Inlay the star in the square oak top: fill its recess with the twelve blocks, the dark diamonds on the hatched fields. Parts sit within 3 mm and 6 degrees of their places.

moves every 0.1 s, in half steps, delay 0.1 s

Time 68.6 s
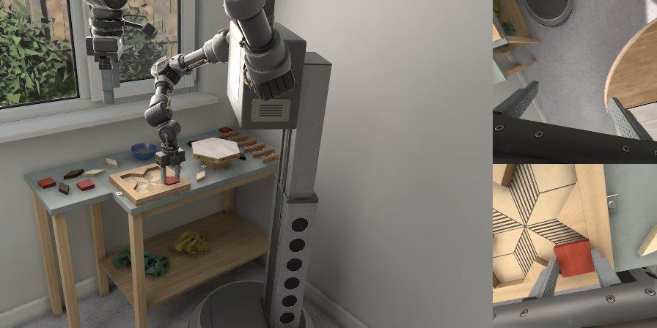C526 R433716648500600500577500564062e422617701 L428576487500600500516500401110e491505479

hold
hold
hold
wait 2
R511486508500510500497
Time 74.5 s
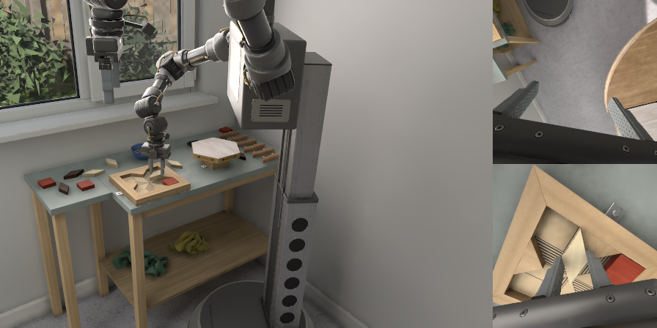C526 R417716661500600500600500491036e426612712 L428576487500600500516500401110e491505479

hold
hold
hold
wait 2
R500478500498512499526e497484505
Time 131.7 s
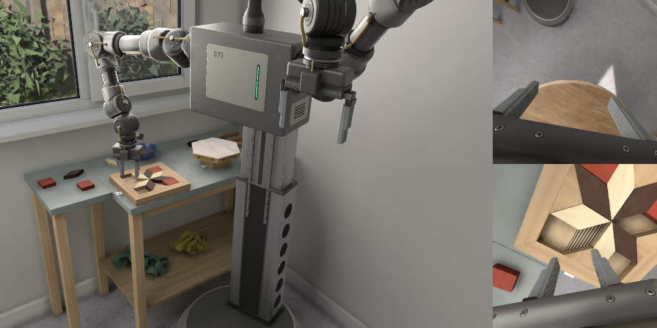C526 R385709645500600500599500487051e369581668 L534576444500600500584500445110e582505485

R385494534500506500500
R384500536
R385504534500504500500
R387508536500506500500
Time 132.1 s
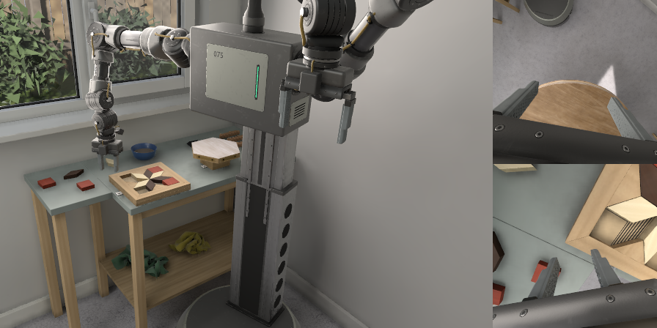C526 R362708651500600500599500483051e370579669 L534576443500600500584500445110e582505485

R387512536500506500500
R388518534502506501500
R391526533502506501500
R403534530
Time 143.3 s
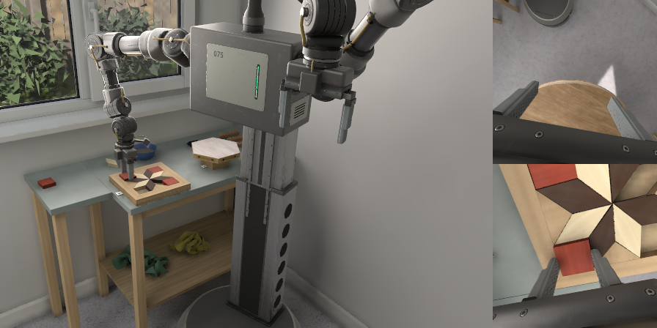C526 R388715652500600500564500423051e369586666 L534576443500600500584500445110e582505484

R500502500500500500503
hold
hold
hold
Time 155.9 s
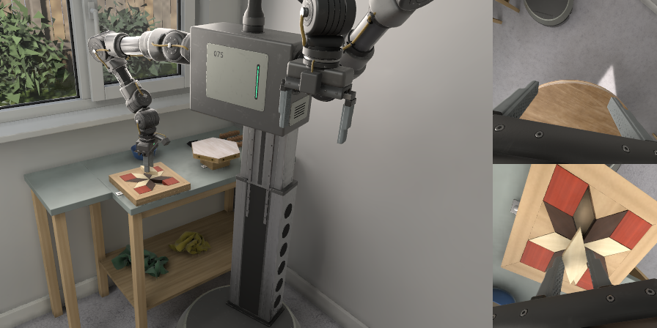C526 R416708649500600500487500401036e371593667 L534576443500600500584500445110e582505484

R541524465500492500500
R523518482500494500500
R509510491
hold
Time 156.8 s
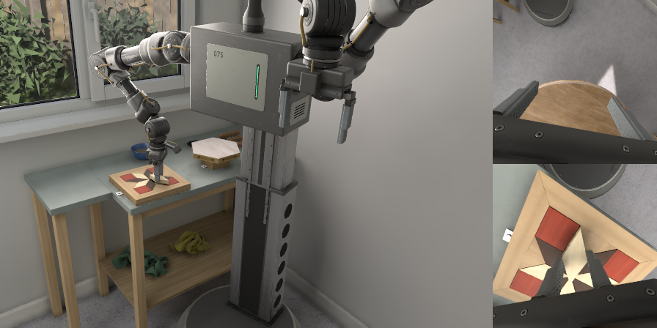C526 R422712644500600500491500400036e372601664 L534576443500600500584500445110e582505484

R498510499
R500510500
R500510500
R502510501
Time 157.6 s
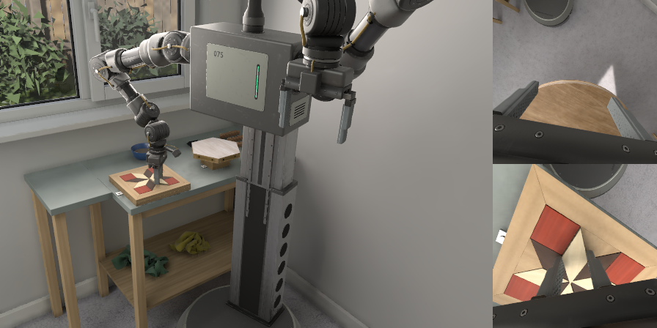C526 R422716644500600500491500400036e372604663 L534576443500600500584500445110e582505484

R500502500500500500503
R500500500
hold
hold
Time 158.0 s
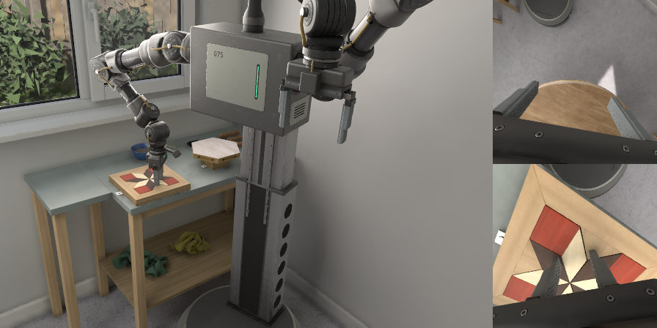C526 R422716644500600500491500400039e372604663 L534576443500600500584500445110e582505484

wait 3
R506482502
R517462504500500500531
R541448512
R563450518
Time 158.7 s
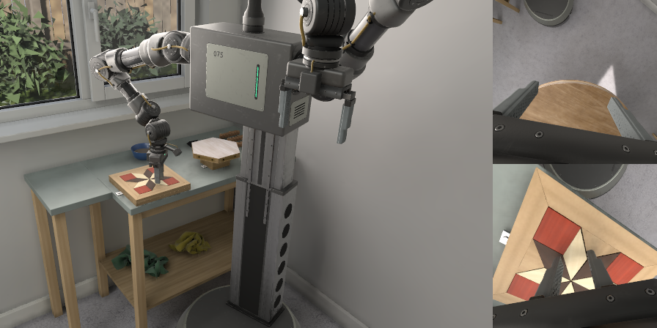C526 R423711645500600500491500400039e373602665 L534576443500600500584500445110e582505484

R582458526
R591470530
R596482533
R598492535e617580567
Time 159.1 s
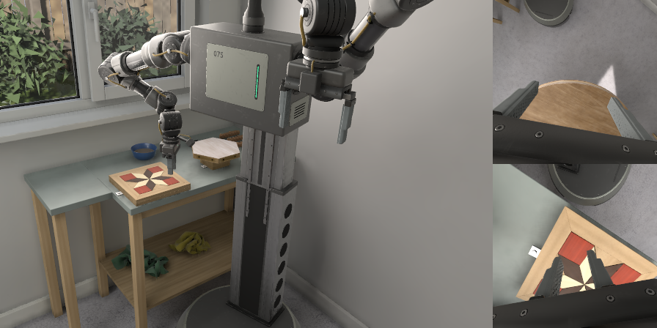C526 R441703650501600500491500400048e384615673 L534576443500600500584500445110e582505484

R595500532e625558573
R584508530e615534569
R561514521e581520545
R538516512e547512523
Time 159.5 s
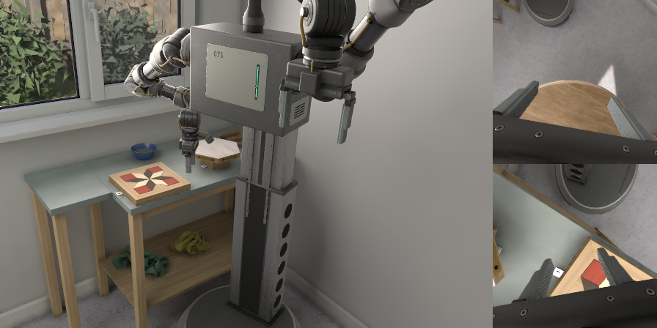C526 R456704656500600500491500400070e405623685 L534576444500600500584500445110e582505485

R515512503e521506508
hold
R500502500
hold
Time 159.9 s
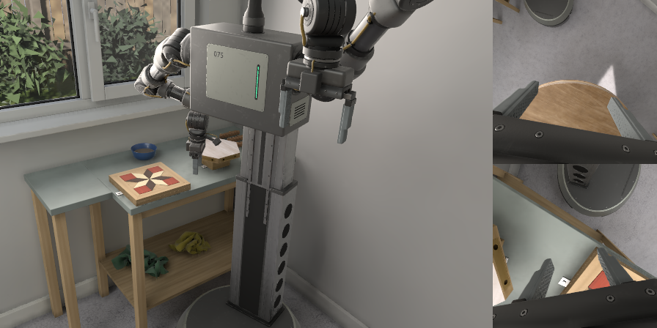C526 R459706657500600500491500400070e407624686 L534576443500600500584500445110e582505485

hold
hold
hold
hold
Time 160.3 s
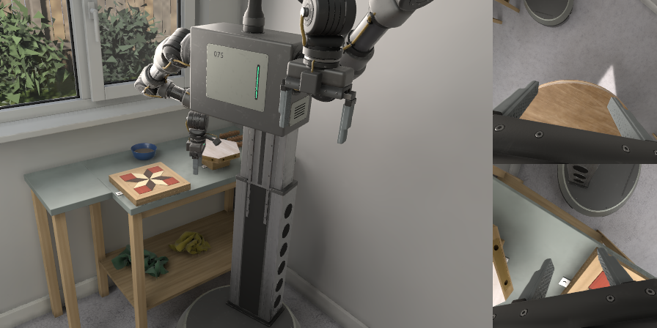C526 R460706657500600500491500400070e407624686 L534576444500600500584500445110e582505485

hold
hold
hold
hold
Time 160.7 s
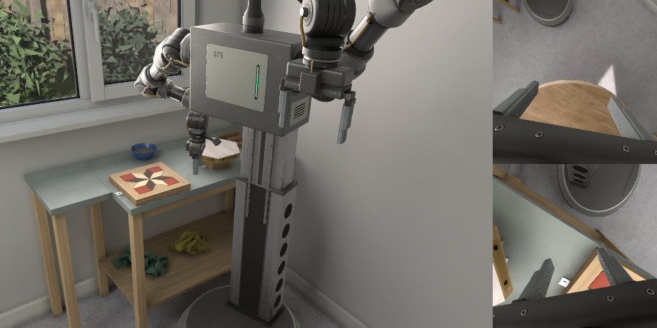C526 R460706657500600500491500400070e407624686 L534576443500600500584500445110e582505485

hold
hold
hold
hold
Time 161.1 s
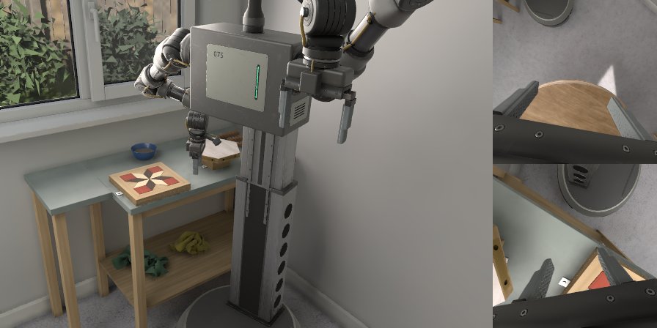C526 R460706657500600500491500400070e407624686 L534576443500600500584500445110e582505485

hold
hold
hold
hold
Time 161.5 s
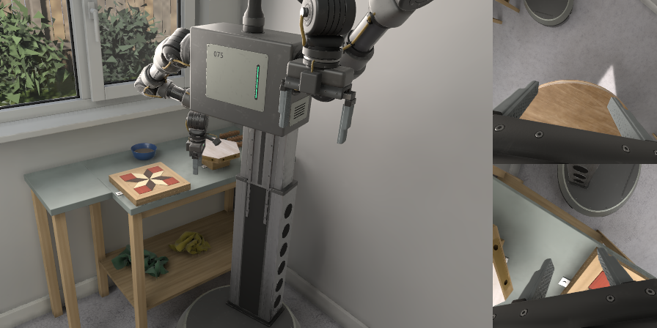C526 R460706657500600500491500400070e407624686 L534576443500600500584500445110e582505485

done
